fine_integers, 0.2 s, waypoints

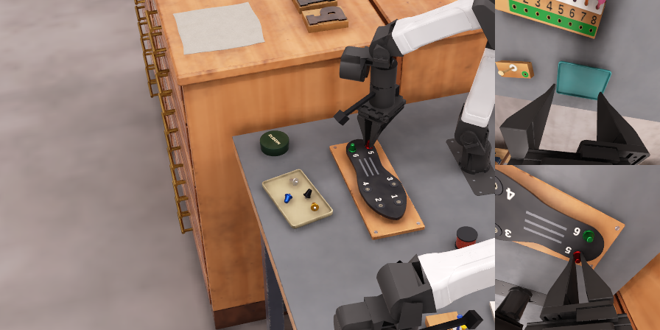R 289 -375 831, 1 1 -100, 64 -77 0, 11. L 396 295 889, 1 -4 -100, -4 100 -4, 75. Camera 725 1032 2048, -8 -75 -66, -99 16 -6
28915,-37548,83063,-29520,-10618,-153,1149,39632,29464,88871,-644,31356,-626,7500

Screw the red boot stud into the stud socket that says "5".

28896,-37527,83064,-29712,-10070,-158,149,39629,29449,88873,-622,31356,-627,7500
